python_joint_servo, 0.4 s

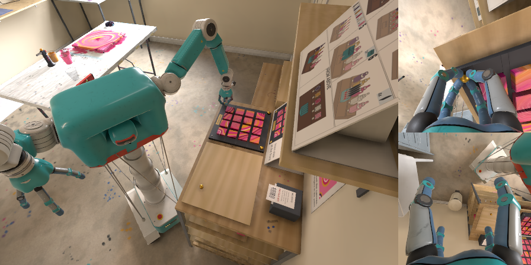R joints 99 69 -49 110 123 -115 -16, 342 -243 1268, 0 1 -100, 0 100 1, 126, tips 0 -73 123, 72 0 123, 0 72 123, -72 0 123. L joints 48 131 -125 112 -58 21 17, 18 649 880, -1 1 -100, 51 86 1, 12, tips 0 13 122, 13 0 122, 0 -12 122, -13 0 122. Torso joints 487. Base. Camera 775 -26 1781, -55 33 -76, 56 83 -4
right.servo_j([1.731, 1.201, -0.848, 1.912, 2.153, -2.008, -0.274])
right.gripper.move(0.126)
right.move_thumb(0.000, -0.073, 0.123)
right.move_index(0.072, 0.000, 0.123)
right.move_middle(0.000, 0.072, 0.123)
right.move_ring(-0.072, 0.000, 0.123)
left.servo_j([0.830, 2.290, -2.175, 1.951, -1.008, 0.368, 0.289])
left.gripper.move(0.012)
left.move_thumb(0.000, 0.013, 0.122)
left.move_index(0.013, 0.000, 0.122)
left.move_middle(0.000, -0.012, 0.122)
left.move_ring(-0.013, 0.000, 0.122)
torso.move(0.487)
base.move(0.000, 0.000, 0.000)

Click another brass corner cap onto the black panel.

right.servo_j([1.731, 1.201, -0.847, 1.911, 2.153, -2.008, -0.275])
left.servo_j([0.823, 2.300, -2.162, 1.958, -1.010, 0.377, 0.291])
left.gripper.move(0.000)
left.move_thumb(0.000, 0.009, 0.120)
left.move_index(0.006, 0.000, 0.120)
left.move_middle(0.000, -0.007, 0.119)
left.move_ring(-0.007, 0.000, 0.120)
